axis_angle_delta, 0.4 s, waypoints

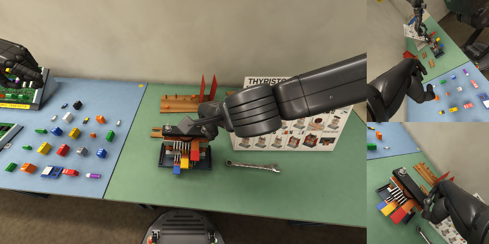R 354 -66 200, 0 -1 -100, 96 26 0, 6, tips 18 31 107, 18 62 108, 7 44 74, -9 40 66, -22 39 60. L 405 402 318, 0 0 -100, 0 100 0, 17, tips 17 -25 106, 17 -69 108, 6 -44 74, -10 -40 66, -21 -39 60. Base. Head 0 48. Camera 103 1 563, 62 0 -79, 0 -100 0

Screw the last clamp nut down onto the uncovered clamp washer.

right position: 0.1 0.0 0.0; rotation: 0.02 -0.01 -1.00 17.8; gripper: 0.0; thumb: 0.0 0.5 -0.3; index: 0.1 -0.7 -0.4; middle: 0.0 0.0 -0.3; ring: 0.0 0.0 -0.3; little: 0.1 0.0 -0.3
left position: 0.0 0.1 0.0; gripper: 1.6; thumb: 0.0 0.0 0.1; index: 0.0 0.0 0.0; middle: 0.0 0.0 0.0; ring: 0.0 0.0 0.0; little: 0.0 0.0 0.0
base: 0.0 0.0 0.0
head: 0.1 0.0
